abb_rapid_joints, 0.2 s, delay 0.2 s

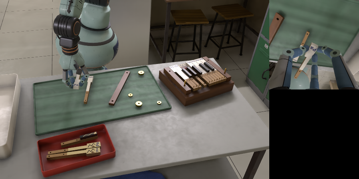R joints 96 33 109 12 40 75, -75 -472 97, -2 1 -100, -100 1 2, 22, tips 0 -24 147, 14 9 147, -13 9 147. Torso joints 251. Base. Camera 192 -1398 818, -2 78 -63, 100 4 1
MoveAbsJ [95.7,32.5,109.3,12.4,40.4,75.1], vmax, fine, tool0;
g_MoveTo 22.1;
Set_thumb [0.0,-24.4,147.3];
Set_index [14.2,8.7,147.5];
Set_middle [-12.9,9.4,147.0];
Set_torso [250.9];
Set_base [0.0,0.0,0.0];

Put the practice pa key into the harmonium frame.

MoveAbsJ [91.3,29.6,112.1,12.9,40.8,61.8], vmax, fine, tool0;
g_MoveTo 7.1;
Set_thumb [0.0,-15.8,144.5];
Set_index [13.7,2.3,146.2];
Set_middle [-12.3,3.7,145.7];
Set_base [0.0,0.2,0.0];
